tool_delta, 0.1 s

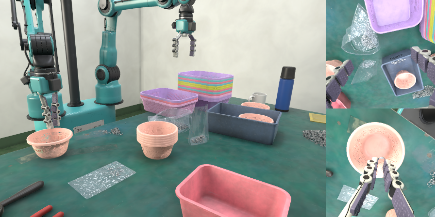R -376 277 741, 2 100 0, 42 -1 91, 13. L 100 71 1100, 0 100 0, 67 0 75, 116. Camera 1143, 1 29 96, 100 -2 0

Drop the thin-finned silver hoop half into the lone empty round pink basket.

R506486503502503500499 L500500500500500500500
